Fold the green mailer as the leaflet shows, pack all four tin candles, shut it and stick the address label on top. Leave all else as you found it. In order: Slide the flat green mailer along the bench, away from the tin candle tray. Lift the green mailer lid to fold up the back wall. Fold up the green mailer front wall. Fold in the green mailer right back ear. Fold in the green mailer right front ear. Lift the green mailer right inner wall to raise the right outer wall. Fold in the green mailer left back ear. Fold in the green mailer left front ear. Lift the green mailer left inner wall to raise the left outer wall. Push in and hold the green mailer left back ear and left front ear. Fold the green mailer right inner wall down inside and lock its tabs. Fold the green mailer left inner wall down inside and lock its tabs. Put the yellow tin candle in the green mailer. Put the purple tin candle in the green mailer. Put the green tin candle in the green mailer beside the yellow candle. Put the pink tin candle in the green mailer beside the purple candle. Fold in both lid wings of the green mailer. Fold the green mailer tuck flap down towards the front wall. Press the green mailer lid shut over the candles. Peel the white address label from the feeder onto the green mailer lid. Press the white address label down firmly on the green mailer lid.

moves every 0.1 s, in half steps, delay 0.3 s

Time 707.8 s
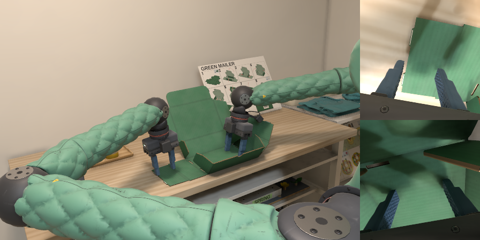C519 R543638549482598490551500414070e678569546 L480634512508600504586491550050e419584398

L503510501
L510504503
L512502504
L510502505
L508500504
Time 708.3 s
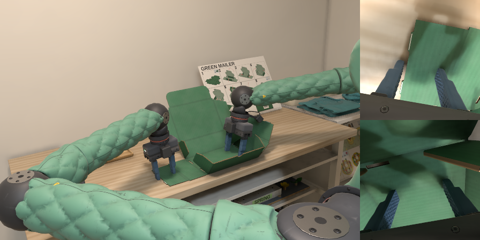C519 R543638549482598490551500414070e678569546 L480639513508600505586491550050e419587398

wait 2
L507498502
L507494502
L508488504
L508482504
L510476503
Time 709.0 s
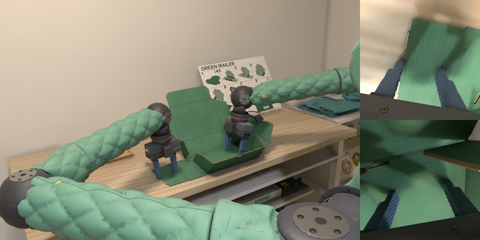C519 R543638549482598490551500414070e678569546 L481639514507600504586492551051e419586399

L512474504
L515474505e505492513
L515476507e505492513
L517476507e508492518
L518480509
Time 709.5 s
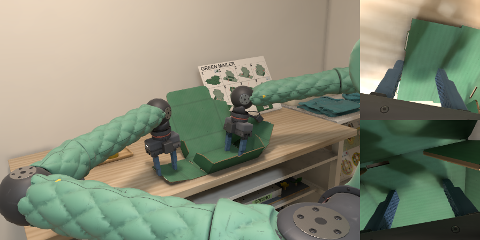C519 R543638549483598490551500414070e678569546 L481635514507600504586492551051e420585400

L520480510
L519482510
L507502502
L494520496
L488530491
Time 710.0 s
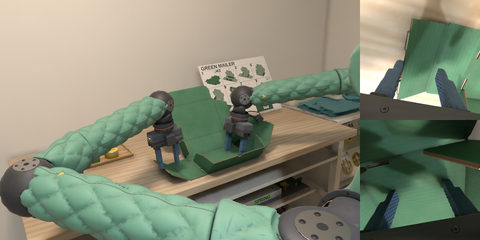C519 R543638549483598490551500414070e678570546 L484629515506600504586493551051e421581402

L488530491
L485518488
L480504486
L474492481
L470486481500500500460
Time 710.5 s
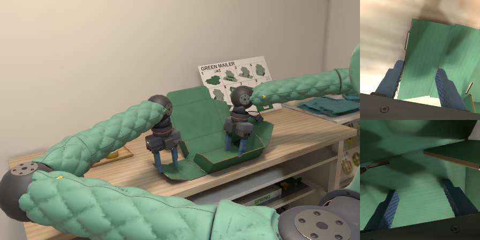C519 R543638549483598490551500414070e678570546 L482632514507600504586492550050e420584400

L467490480494500508460e497488491
L470498481491500516460
L483500489494500513460
L494500496498500505473
hold
